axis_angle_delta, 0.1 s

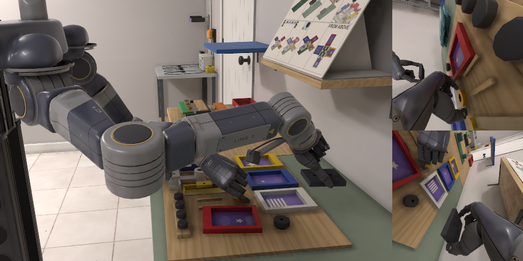R 666 -240 152, 61 -8 -79, 12 99 -1, 45, tips 15 6 124, 16 87 125, 6 45 63, -10 43 56, -22 42 51. L 523 -64 25, 67 18 -72, -26 97 0, 33, tips 15 -14 124, 15 -80 125, 6 -43 74, -10 -40 66, -22 -39 60. Base. Camera 282 -987 517, 13 94 -31, 99 -14 -2

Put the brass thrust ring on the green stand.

right position: 0.0 0.0 0.0; gripper: 3.0; thumb: 0.1 2.1 -0.1; index: 0.1 -2.1 -0.1; middle: 0.0 0.0 0.0; ring: 0.0 0.0 0.0; little: 0.0 0.0 0.0
left position: 0.0 0.0 -0.6; gripper: 2.6; thumb: 0.0 -0.4 0.0; index: 0.0 0.4 0.0; middle: 0.0 0.0 0.0; ring: 0.0 0.0 -0.1; little: 0.0 0.0 0.0
